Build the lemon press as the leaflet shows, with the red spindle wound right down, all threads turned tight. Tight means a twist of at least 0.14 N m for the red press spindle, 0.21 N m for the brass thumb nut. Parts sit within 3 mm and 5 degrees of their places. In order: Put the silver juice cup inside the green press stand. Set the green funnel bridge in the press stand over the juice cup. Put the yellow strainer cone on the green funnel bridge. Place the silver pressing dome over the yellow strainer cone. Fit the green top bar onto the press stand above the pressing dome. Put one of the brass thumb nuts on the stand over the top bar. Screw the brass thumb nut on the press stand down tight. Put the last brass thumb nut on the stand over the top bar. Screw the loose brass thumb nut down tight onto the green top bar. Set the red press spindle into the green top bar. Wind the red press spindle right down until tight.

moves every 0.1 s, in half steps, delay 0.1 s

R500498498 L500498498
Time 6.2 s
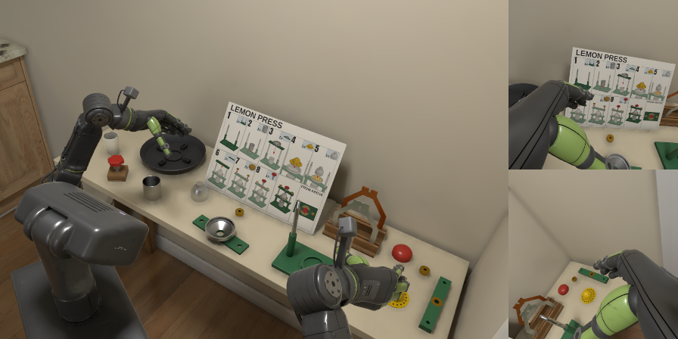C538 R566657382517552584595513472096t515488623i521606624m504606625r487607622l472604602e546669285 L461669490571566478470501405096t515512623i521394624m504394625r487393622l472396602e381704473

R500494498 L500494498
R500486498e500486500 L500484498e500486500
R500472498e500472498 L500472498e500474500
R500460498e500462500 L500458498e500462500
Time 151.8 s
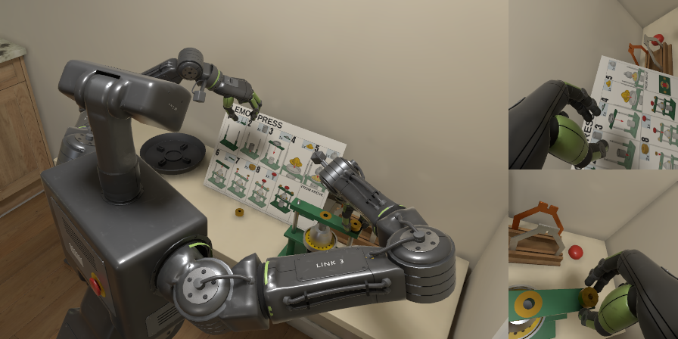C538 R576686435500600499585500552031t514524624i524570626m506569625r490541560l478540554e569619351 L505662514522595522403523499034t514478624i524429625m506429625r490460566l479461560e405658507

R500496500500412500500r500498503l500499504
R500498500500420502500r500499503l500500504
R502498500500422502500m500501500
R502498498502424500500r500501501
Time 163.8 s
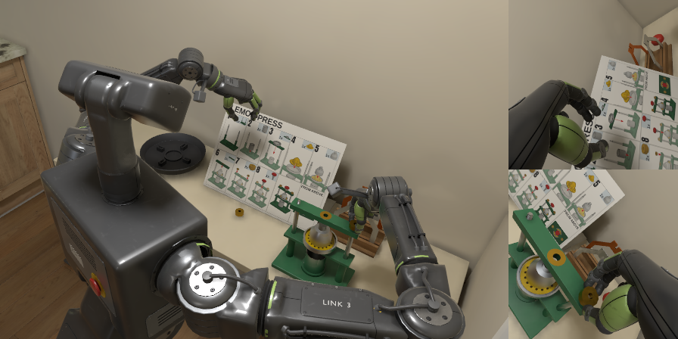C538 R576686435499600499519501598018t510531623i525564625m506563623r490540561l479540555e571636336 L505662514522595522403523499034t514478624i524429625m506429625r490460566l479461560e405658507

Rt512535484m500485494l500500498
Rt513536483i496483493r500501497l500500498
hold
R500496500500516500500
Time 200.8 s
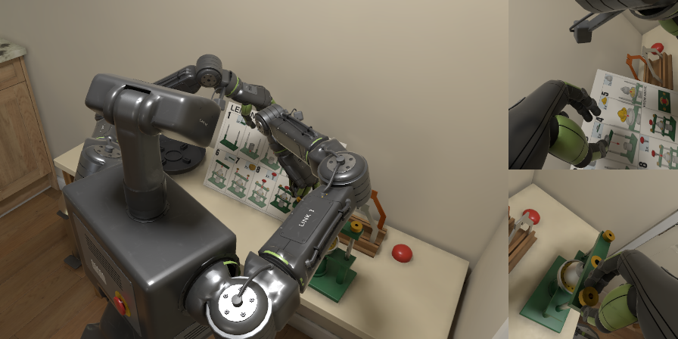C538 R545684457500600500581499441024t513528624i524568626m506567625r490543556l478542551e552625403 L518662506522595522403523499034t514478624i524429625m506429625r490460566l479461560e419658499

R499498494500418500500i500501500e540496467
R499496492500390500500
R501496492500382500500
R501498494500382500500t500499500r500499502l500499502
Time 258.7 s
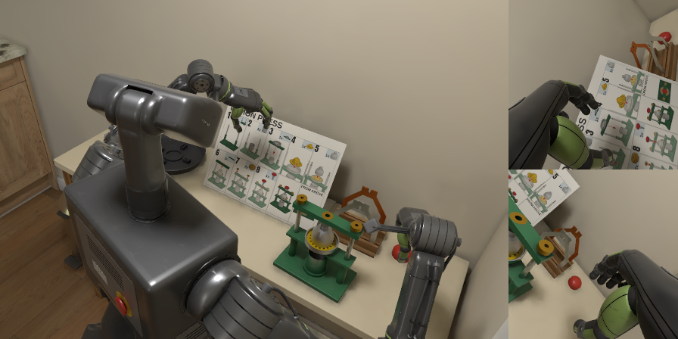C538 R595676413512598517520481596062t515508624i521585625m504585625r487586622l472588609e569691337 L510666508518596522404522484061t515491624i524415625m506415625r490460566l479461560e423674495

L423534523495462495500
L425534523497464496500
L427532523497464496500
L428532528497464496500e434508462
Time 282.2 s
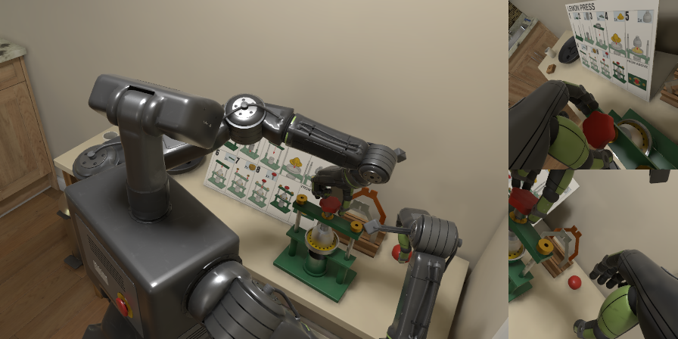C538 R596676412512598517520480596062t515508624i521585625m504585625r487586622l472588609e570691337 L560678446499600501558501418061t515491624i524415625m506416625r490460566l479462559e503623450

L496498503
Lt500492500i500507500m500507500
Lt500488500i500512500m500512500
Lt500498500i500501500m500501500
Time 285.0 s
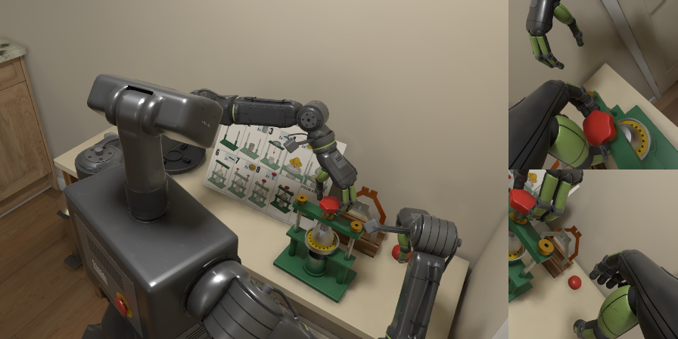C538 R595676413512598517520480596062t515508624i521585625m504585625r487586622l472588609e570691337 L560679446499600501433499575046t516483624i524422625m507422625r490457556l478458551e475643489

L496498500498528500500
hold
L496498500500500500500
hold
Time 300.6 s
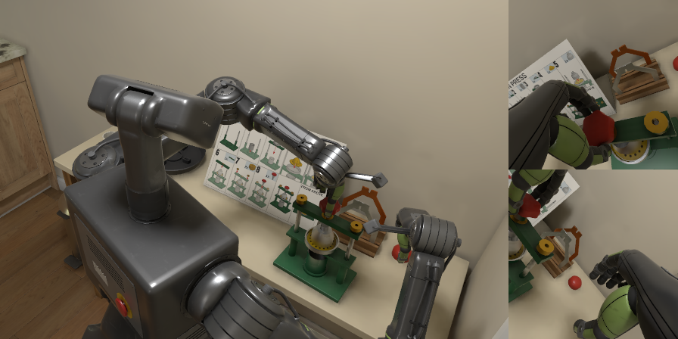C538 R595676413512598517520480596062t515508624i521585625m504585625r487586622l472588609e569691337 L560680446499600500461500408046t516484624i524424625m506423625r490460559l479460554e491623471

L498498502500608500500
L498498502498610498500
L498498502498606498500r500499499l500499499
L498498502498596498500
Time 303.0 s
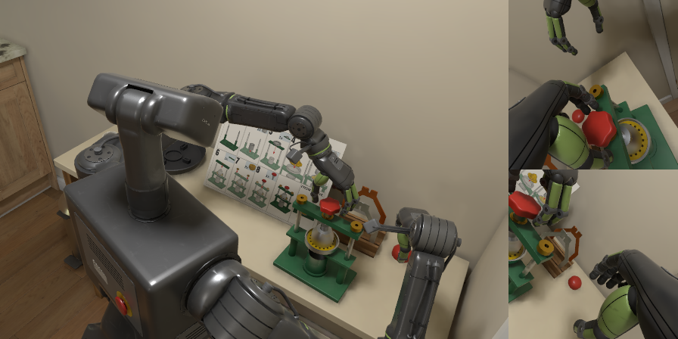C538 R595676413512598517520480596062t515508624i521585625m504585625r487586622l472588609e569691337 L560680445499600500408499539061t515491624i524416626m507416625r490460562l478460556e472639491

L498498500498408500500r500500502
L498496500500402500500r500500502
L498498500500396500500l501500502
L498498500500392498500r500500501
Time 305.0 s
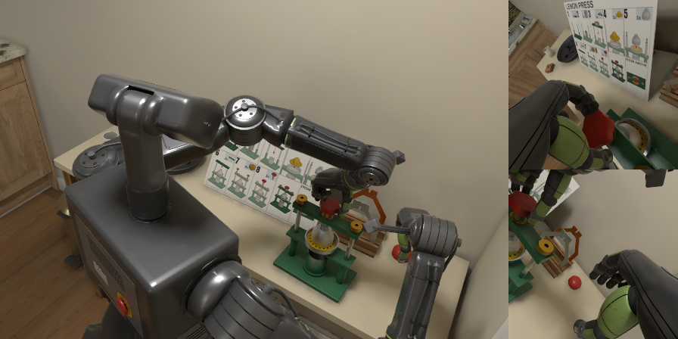C538 R595676413512598517520480596062t515508624i521585625m504585625r487586622l472588609e569691337 L561680446500600501557501418056t515489625i524418626m507418626r490460566l478461560e504624450

Lt500495499i500500499m500501498r500500499l501500499
Lt501487498i500504499m499505498r500500497l501500497
Lt501481497i500509499m499508498
L496498502500520500500r500500497l501500497
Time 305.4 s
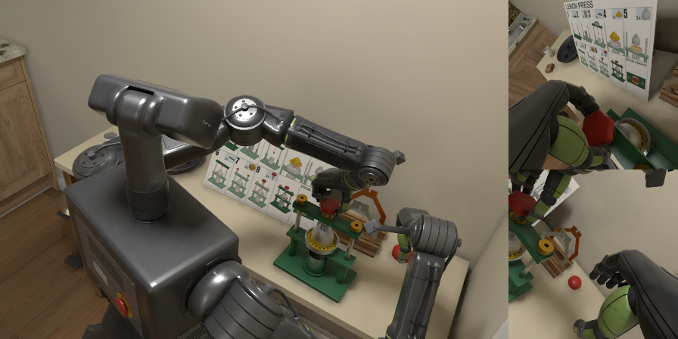C538 R595676413512598517520480596062t515508624i521585625m504585625r487586622l472588609e569691337 L561680446500600500557500418048t515484624i524422625m506422625r490460565l479461558e504624450

L494498501500560500500t501481497i499510499m500510498r500500497l501500497e480504546
L494498501500594500500
L496498503500606500500r500500497l500500498e457496575
L496498502500608500500r500499497l500500498
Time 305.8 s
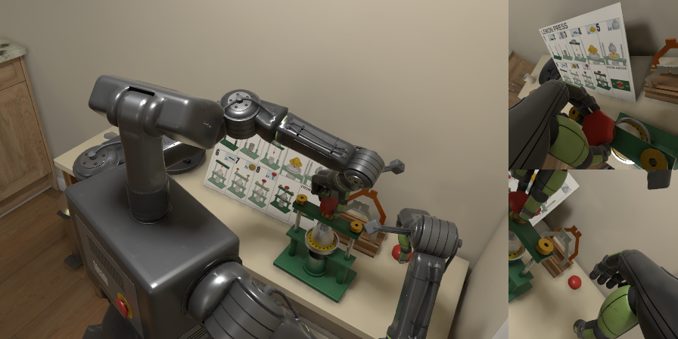C538 R596676412512598517520480596062t515508624i521585625m504585625r487586622l472588609e569691337 L560680446500600500522500402046t515484624i524423625m506423625r490460561l479461555e500623459

L496498502500608500500
L496498502500608500500r500499498l500499498e438512577
L496498502500610500500
L498498502498610500500
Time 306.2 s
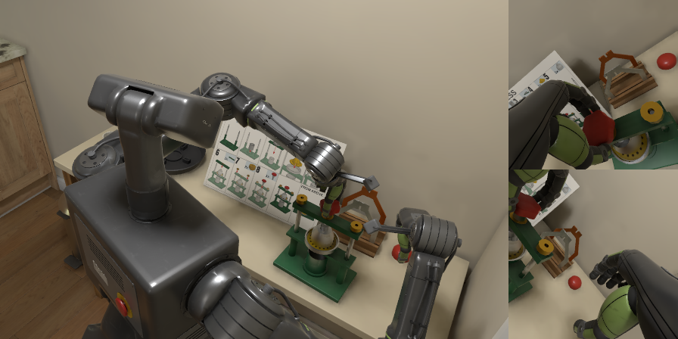C538 R595676413512598517520480596062t515508624i521585625m504585625r487586622l472588609e569691337 L560680446499600500445500416046t516484624i524423625m506423625r490459558l479461553e488623475

L498498502498608500500r500499499l500499499e432524560
L496498502500604498500
L498498502500596498500
L498498502498590500500t499481496r499499499l500499500
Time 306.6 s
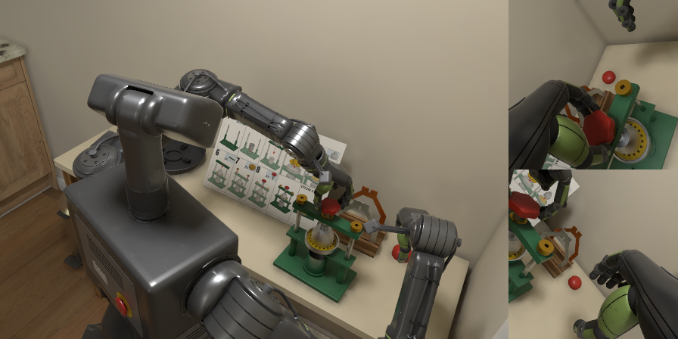C538 R595676413512598517520480596062t515508624i521585625m504585625r487586622l472588609e569691337 L560680445499600500402499480046t516484625i524423625m506423625r490459557l478459551e475628487

L498498502498586500500
L498498502498586498500
L498498502498588500500
L500498502498594500500e545572473
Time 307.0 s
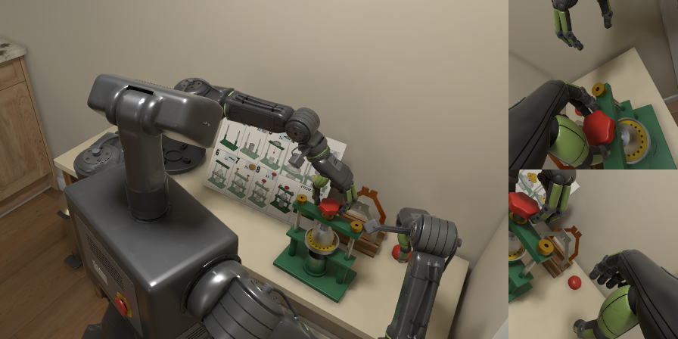C538 R595676413512598517520480596062t515508624i521585625m504585625r487586622l472588609e569691337 L560680445499600501410499543046t516483624i524423626m506423625r490458556l478458551e471637491

L498500502498586500500
L498500502498550500500
L498498500
hold
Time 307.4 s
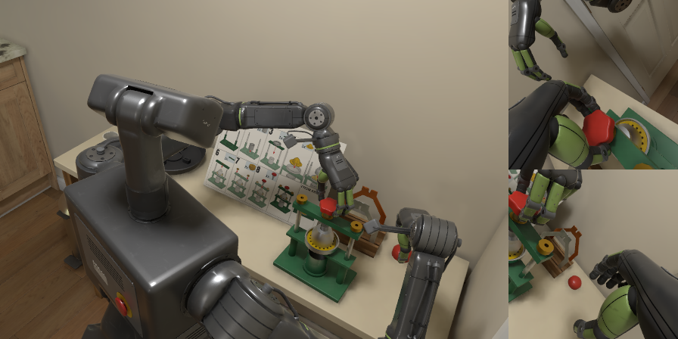C538 R595676413512598517520480596062t515508624i521585625m504585625r487586622l472588609e569691337 L560680445500600500446500584046t516483624i524423626m506423625r490458556l478458551e479647486

L498498500498500500500
hold
hold
Lt499488498i499506499m500506499
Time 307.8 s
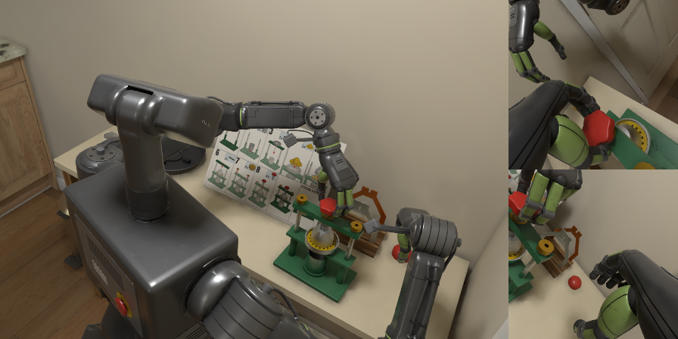C538 R595676413512598517520480596062t515508624i521585625m504585625r487586622l472588609e569691337 L560680445500600500447500585046t516484624i524423626m506423625r490458556l478458551e479647486

L498498500500498500500t500497500i500501500m500501500
L498498500500492500500t500501500i500498500m500498500
L498498502500482500500t500503500i500496500m500496500
L498500502500454500500t500506500i500493500m500493500r500500501l500500501
L496500500502426500500t500506500m500495500r500501502l501502503
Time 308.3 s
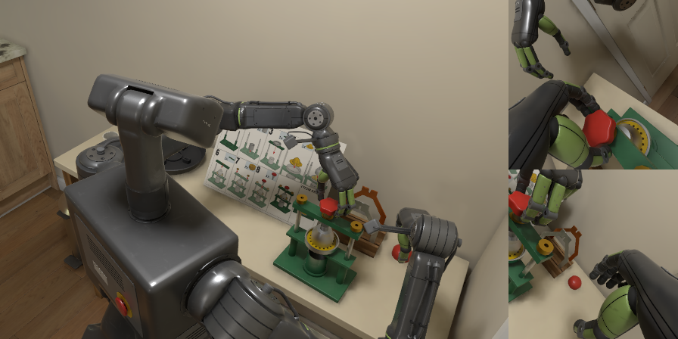C538 R596676413512598517520480596062t515508624i521585625m504585625r487586622l472588609e569691337 L561680446499600500438500579052t516487624i524420626m506420625r490458556l478458551e478647487

L494498497500412500500r500502506l500501503
L494496497498410498500t499501500i499500500r500500504l501502505
L496496498498410500500r500500503e500484500
L498498500500406500500r500500502l500500503
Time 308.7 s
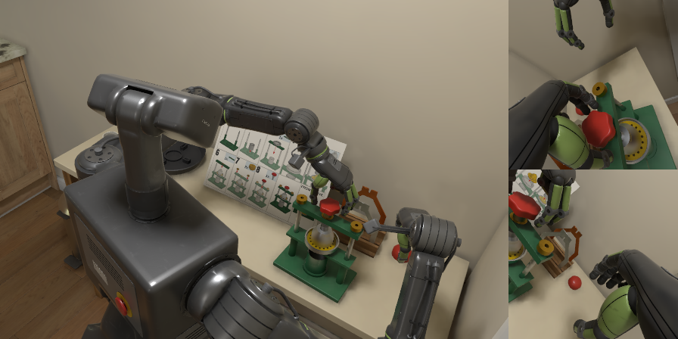C538 R595676413512598517520480596062t515508624i521585625m504585625r487586622l472588609e569691337 L560681445500600500404500527061t515491624i524415626m506416625r490459561l478460556e472641491

L500498500500402500500r500500502l500500502
L500498500500394500500r500500502
L498498500500388500500r500500502l501500501e564472449
L498498500500384500500l501500501
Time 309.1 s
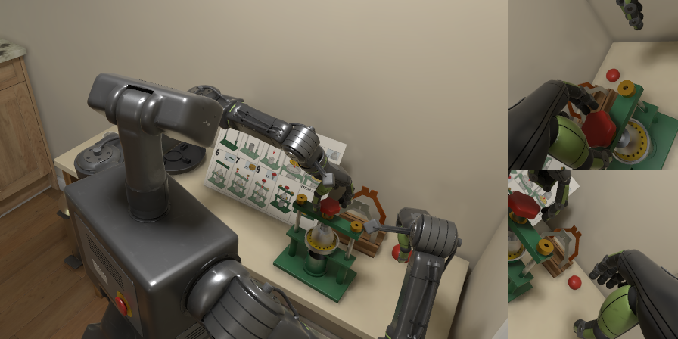C538 R595676413512598517520481596062t515508624i521585625m504585625r487586622l472588609e569691337 L560681445499600500411499455060t515491624i523416626m506416625r490459564l478461558e478638486

L496496500500384502500r500500502e573468426
L496498500500384502500r500501501e569442414
L496496502502384500500r500501501e563456411
L496496502500382500500
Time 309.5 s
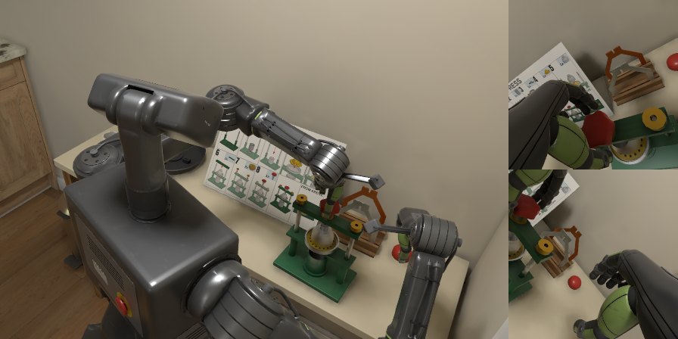C538 R596676413512598517520480596062t515508624i521585625m504585625r487586622l472588609e569691337 L561681446500600500475500403060t515491624i523416626m506416625r490460566l479461559e492629472

L494498499500384502500e551496411
L494500499500414502500e535478426
L496494500502460498500
L496496500500490498500
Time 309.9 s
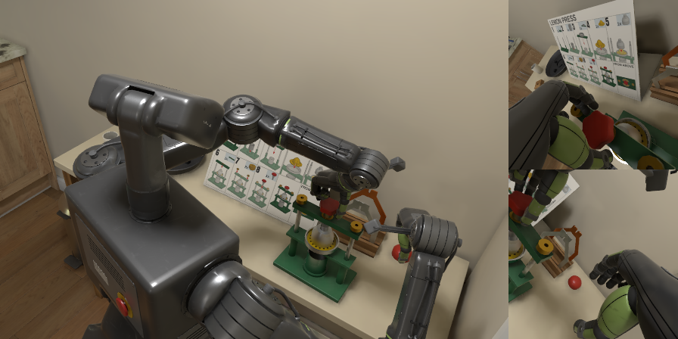C538 R596676413512598517520481596062t515508624i521585625m504585625r487586622l472588609e569691337 L561680446499600501544501410060t515491624i523416626m506416625r490460566l479461559e502626455

hold
Lt500499500m500501500
Lt500488500i500511500m500512500
hold
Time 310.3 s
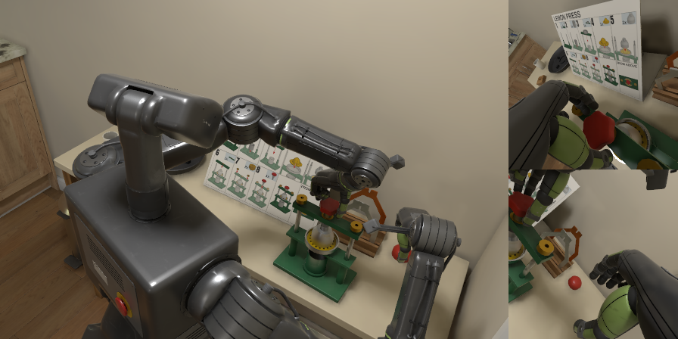C538 R595676413512598517520480596062t515508624i521585625m504585625r487586622l472588609e569691337 L560680446500600501545501411059t515490624i523416626m506416625r490460566l479461559e503626454

Lt500489500i500510500m500507500
Lt501495499i500499499m500501499r500500499
Lt501485498i499504499m500505498r500500497l500500498
Lt502475494i499509498m500510496
L496498502500528500500t502476495m500511497r500500497l501500497
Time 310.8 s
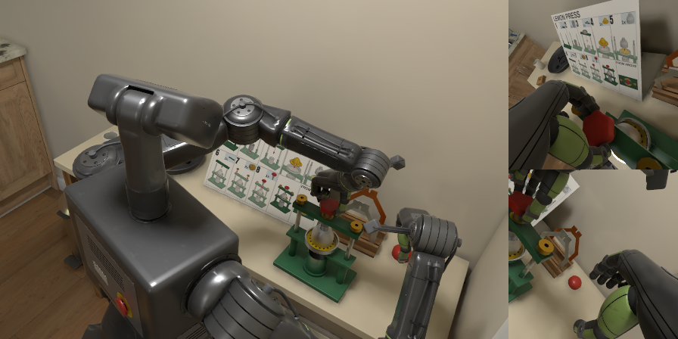C538 R595676413512598517520480596062t515508624i521585625m504585625r487586622l472588609e569691337 L561680446500600501545501411047t515484625i523422625m506422625r490460564l479461558e503626454

L496498502500568500500t502474494i499514498m500515496r500500497
L494498503500596500500l501499498e460488566
L496498503500604498500r500500497l500500498
L496498502500606498500l500500498
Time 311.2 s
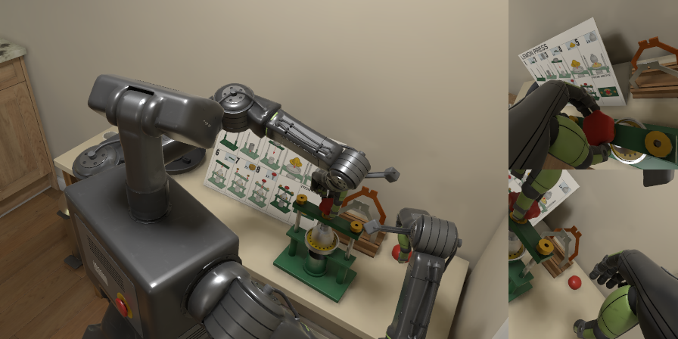C538 R595676412512598517520480596062t515508624i521585625m504585625r487586622l472588609e569691337 L560681446500600500495500400045t516484624i524423625m506423625r490460561l479460555e498623462

L498498502500606500500t501473494m500513497r500499497l500500498
L498498502500604500500
L498498502500604500500r500499498l500499498e434510565
L498498502500606500500
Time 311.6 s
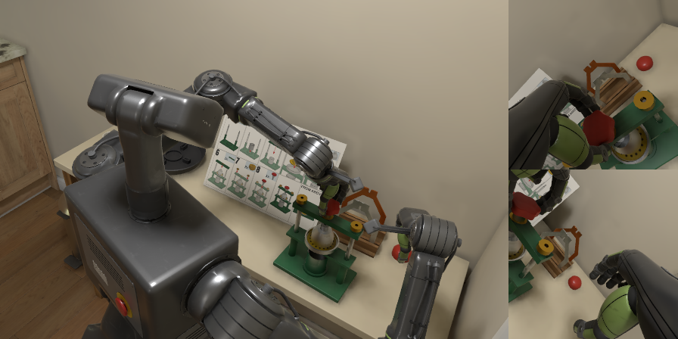C538 R595676413512598517520480596062t515508624i521585625m504585625r487586622l472588609e569691337 L560681446499600500426500433045t516484625i524424625m506424625r490459558l479460553e485623478

L498498502498606500500
L498498502498600500500t500473493r500499499l500499499e451530540
L498498502498590498500
L498498502498586498500
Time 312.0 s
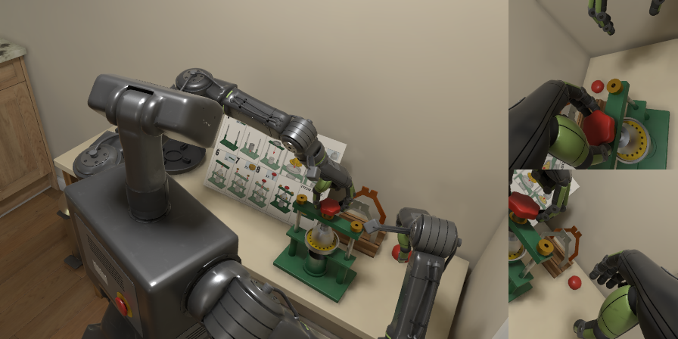C538 R595676413512598517520480596062t515508624i521585625m504585625r487586622l472588609e569691337 L560681445499600500400499501045t516484624i524423626m506423625r490459557l478459551e473628488

L498498502498584500500r499499499
L498498500498582500500e519556496
L498498500498562500500e521558492
L496498500498532500500t497474494r500499500
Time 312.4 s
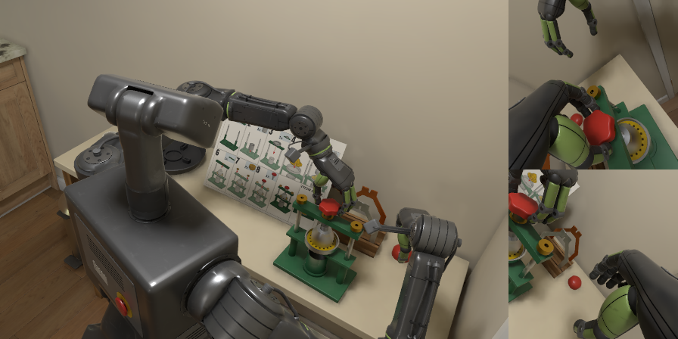C538 R595676413512598517520480596062t515508624i521585625m504585625r487586622l472588609e569691337 L560681446499600500418500557045t518484624i524423626m506424625r490458556l478458551e472637490

hold
Lt494474494
hold
hold
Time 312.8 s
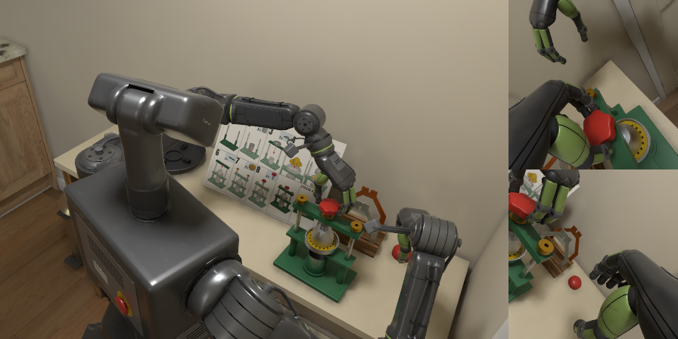C538 R595676413512598517520480596062t515508624i521585625m504585625r487586622l472588609e569691337 L560681445499600499422500563045t519484624i523423626m506424625r490457556l478458551e473641490

Lt495481496i500510498m500509497
Lt499495500i500503500m500503500
Lt500501500i500499500m500499500
Lt500503500i500497500m500497500
Lt500505500i500495500m500495500
Lt498516499i500484499m501484499r500500503l500500503
Lt497513500i500488500m501487500r500501504l501502505
L498498500t497507500i500493500m501492500r500504505l500501503
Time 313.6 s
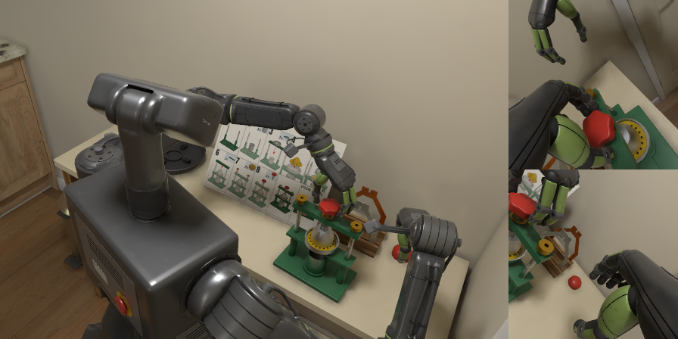C538 R595676413512598517520480596062t515508624i521585625m504585625r487586622l472588609e569691337 L560681445499600499423500563061t519491625i523415626m506416626r490457557l478458552e473642490

Lr500502505l501502504
Lt499499500r500499504l501501504
Lr500499503l501501503
Lr500500502l500500502
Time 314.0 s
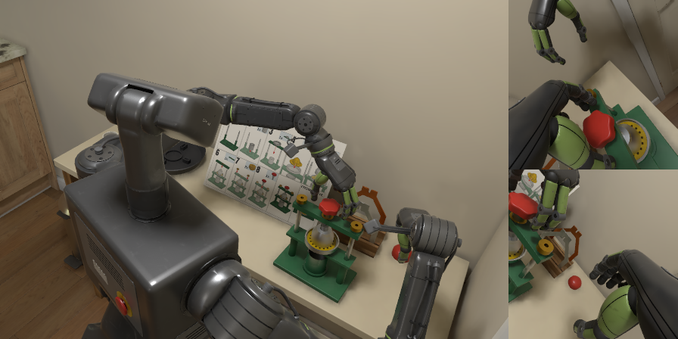C538 R595676413512598517520480596062t515508624i521585625m504585625r487586622l472588609e569691337 L560681445499600499423500563076t516499625i523408626m506408626r490459563l479461557e473642490

Ll500500501
Lr500501501
L496492500
L496474500
L494458501500498498500
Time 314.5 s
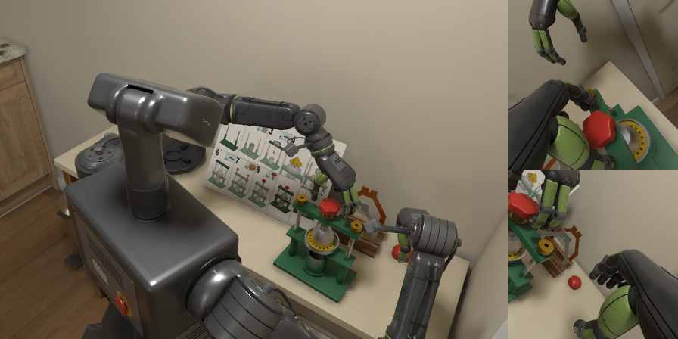C538 R595676413512598517520480596062t515508624i521585625m504585625r487586622l472588609e569691337 L560680445499600499423500563075t516498624i523408626m506408626r490460566l478461559e473641490

L482456502499488494500
L467462504499476488500
L455468507498470486500
L449474508498468486500
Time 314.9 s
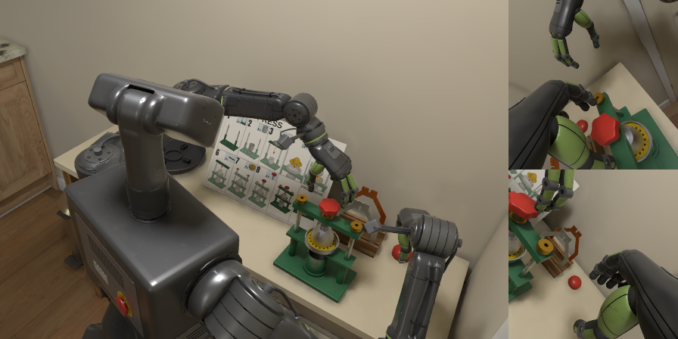C538 R596676413512598517520480596062t515508624i521585625m504585625r487586622l472588609e569691337 L556672446505600499416505554075t516498624i523408626m506408626r490460566l478461559e469637492

L447478508498468486500e433480524
L445478506498468486500
L445480504498468486500
L445482504500468486500
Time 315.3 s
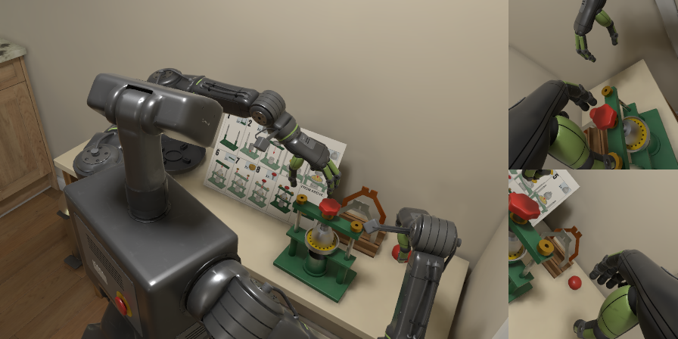C538 R595676413512598517520480596062t515508624i521585625m504585625r487586622l472588609e569691337 L546667448516599500407516533075t516498624i523408626m506408626r490460566l478461559e454633498

L447484504501470488500
L453484504501474488500
L463488504501480492500
L476492501501486494500
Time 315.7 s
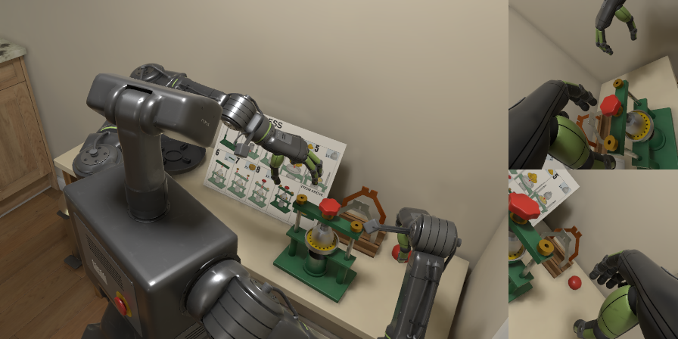C538 R595676413512598517520480596062t515508624i521585625m504585625r487586622l472588609e569691337 L536664449525597505404525513075t516498624i523408626m506408626r490460566l478461559e443632500

L488494499500492496500
hold
hold
hold
hold
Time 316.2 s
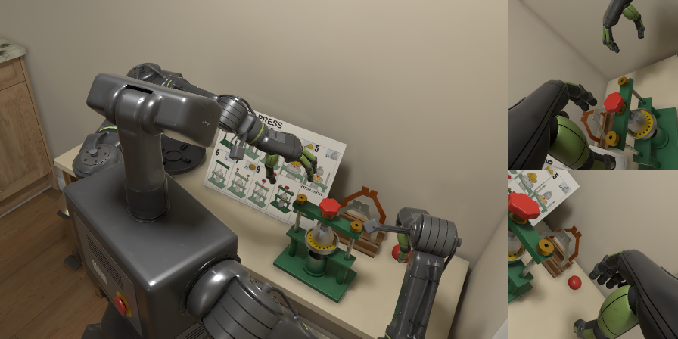C538 R595676413512598517520481596062t515508624i521585625m504585625r487586622l472588609e569691337 L534663449527596507404527508075t516498624i523408626m506408626r490460566l478461559e441632500

hold
L498500498
hold
L498500500500500502500
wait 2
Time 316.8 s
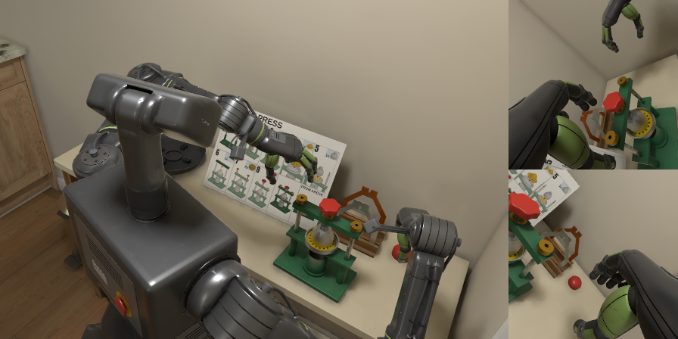C538 R595676413512598517520480596062t515508624i521585625m504585625r487586622l472588609e569691337 L534664449526596507404526508075t516498624i523408626m506408626r490460566l478461559e441632500

L496498498
hold
hold
hold
hold
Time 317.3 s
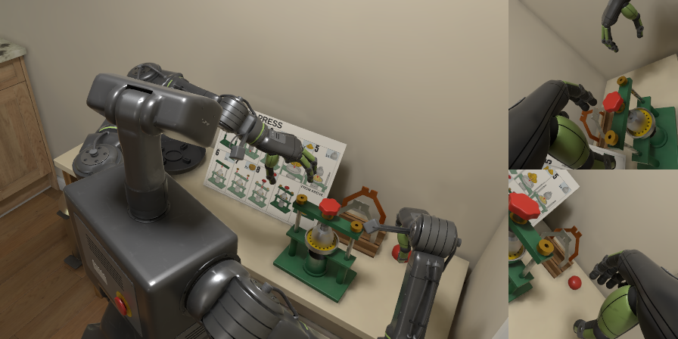C538 R595676413512598517520481596062t515508624i521585625m504585625r487586622l472588609e569691337 L534664449526596507404526508075t516498624i523408626m506408626r490460566l478461559e441632500

hold
hold
hold
hold
